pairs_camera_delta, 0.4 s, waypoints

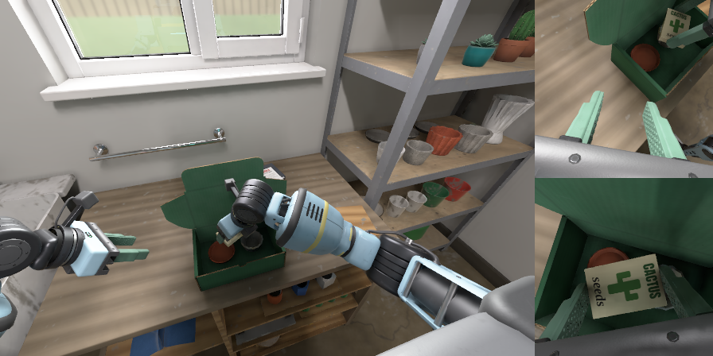R -99 149 622, -34 48 81, 69 -45 56, 79. L -296 155 485, 38 29 88, 79 39 -47, 46. Base. Camera 627, 0 -78 -63

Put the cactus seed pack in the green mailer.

R: position x=-38 y=+4 z=-1 rotation rx=+0.0 ry=-0.8 rz=-0.4 grip=-2 | L: position x=+0 y=+0 z=+0 | base forward=+0 left=+0 turn_left=+0.0
